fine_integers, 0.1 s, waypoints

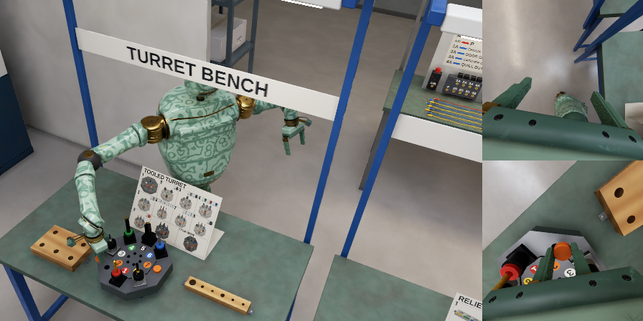R 403 -620 147, -1 -1 -100, -98 -19 1, 31. L 339 368 330, 31 11 -94, 30 -95 -1, 110. Base. Camera 1534 -744 1511, -65 43 -63, 51 86 7
40311,-61980,14715,24113,-19984,-50,3055,33853,36761,32988,-30042,-4569,-5039,11000,0,0,0

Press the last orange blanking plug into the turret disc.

42240,-60179,13374,24214,-19786,-5,2055,33827,36828,32975,-30115,-4590,-5077,11000,3,0,0
